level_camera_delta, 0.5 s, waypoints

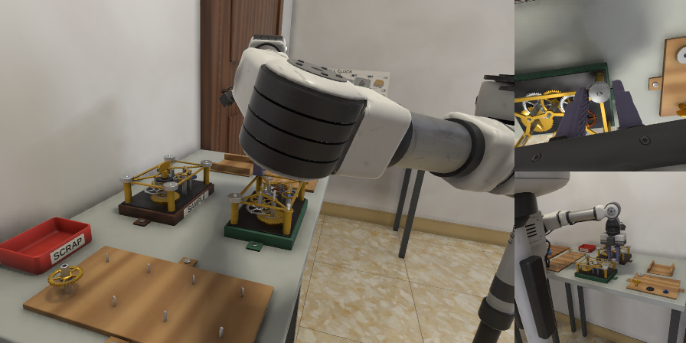R 18 212 643, 0 100 0, 20 0 98, 30. Base. Camera 294, 2 33 94, 100 -6 0

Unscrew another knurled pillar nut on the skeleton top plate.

R500500500499585501489 B500500500
